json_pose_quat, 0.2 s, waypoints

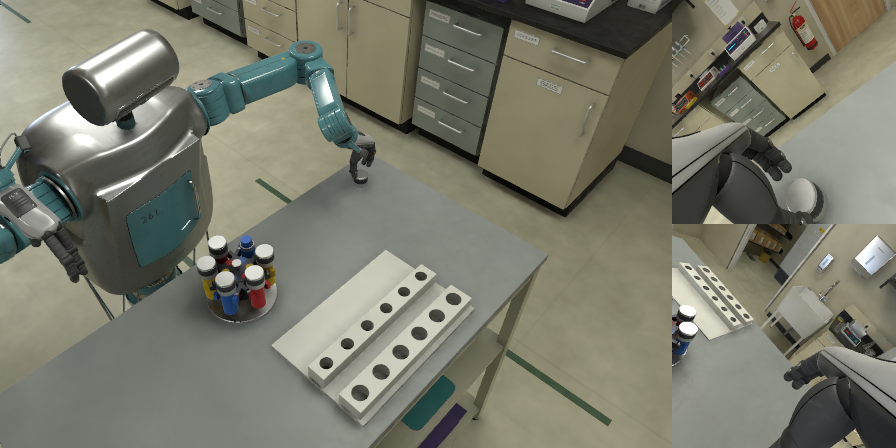R 299 -314 322, 0 0 -100, 100 -1 0, 96, tips 15 -12 123, 21 106 124, 4 106 125. L 422 457 55, 0 0 -100, 0 -100 0, 48, tips 15 -15 124, 21 -78 125, 4 -79 125. Base. Camera 1035 -568 1016, -40 59 -70, 83 56 1
{"right": {"position": [0.299, -0.314, 0.322], "rotation": [0.002, 0.710, 0.704, 0.000], "gripper": 0.096, "thumb": [0.015, -0.012, 0.123], "index": [0.021, 0.106, 0.124], "middle": [0.004, 0.106, 0.125]}, "left": {"position": [0.422, 0.457, 0.055], "rotation": [0.002, 1.000, 0.002, 0.002], "gripper": 0.048, "thumb": [0.015, -0.015, 0.124], "index": [0.021, -0.078, 0.125], "middle": [0.004, -0.079, 0.125]}, "base": [0.000, 0.000, 0.000]}

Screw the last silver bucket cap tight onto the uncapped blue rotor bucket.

{"right": {"position": [0.300, -0.313, 0.322], "rotation": [0.000, 0.707, 0.707, 0.000]}, "left": {"position": [0.422, 0.457, 0.037], "rotation": [0.002, 1.000, 0.001, 0.001], "gripper": 0.036, "thumb": [0.015, -0.021, 0.124], "index": [0.021, -0.070, 0.125], "middle": [0.004, -0.071, 0.125]}}
